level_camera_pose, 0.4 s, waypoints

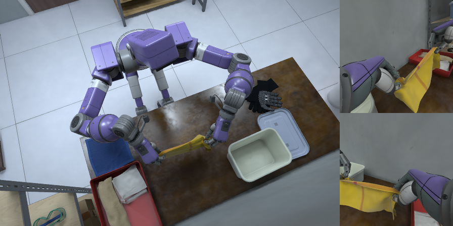R -41 951 167, 42 90 7, 37 -10 -93, 0, tips 16 43 122, 24 56 125, 6 55 124, -10 43 56. L 166 960 236, -37 92 -13, 4 16 99, 0, tips 17 -39 122, 23 -56 124, 6 -53 125, -10 -43 56. Base. Camera 1200, 0 94 35, 100 0 0
R490738292542590507537490407000t500500500i500500500m500500500r500500500 L542740309463592487504516599000t500500500i500500500m500500500r500500500 B500500500

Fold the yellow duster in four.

R491726292543590507536490407000t500507497i499494498m500497499r500499501 L539743308454588489499512599000t500491497i499505498m500505497r500501500
